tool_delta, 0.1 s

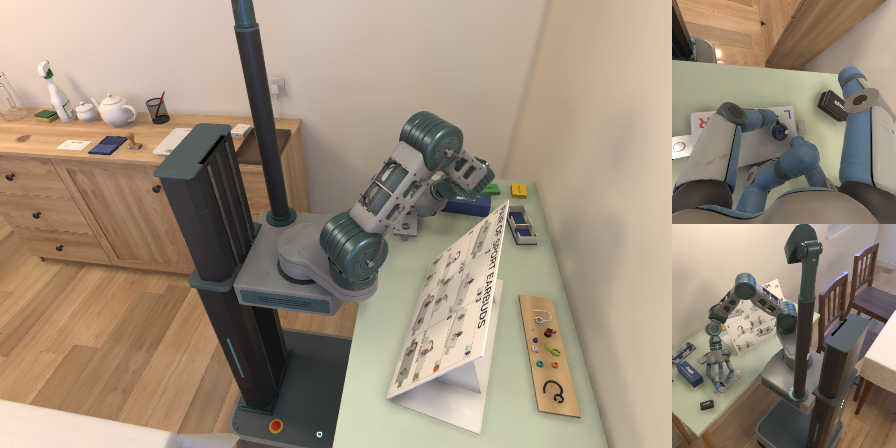R 184 827 1000, -40 76 52, 82 5 57, 33, tips 0 -26 158, 93 0 158, 0 26 157, 24 0 99. Base. Camera 864, -3 66 75, 100 5 0

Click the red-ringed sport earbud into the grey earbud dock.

R503500496500500500499t500500500i500500500m500500500r500500501 B500500500
